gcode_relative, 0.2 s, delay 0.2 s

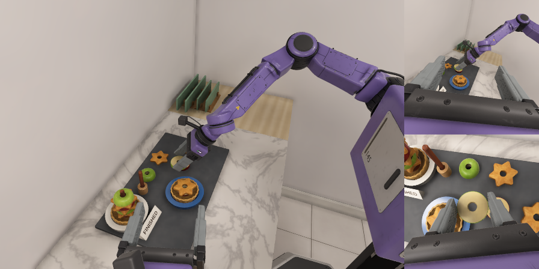R 650 -57 96, 59 19 -79, 30 -95 0, 58. L 538 284 332, 21 -98 -7, -98 -21 6, 94. Camera 438 504 709, 18 -75 -64, -96 -27 5

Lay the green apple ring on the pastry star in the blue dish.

T1 G91 G1 X-11.6 Y18.6 Z-4.3 A-0.1 B0.1 C0.7 S53.8
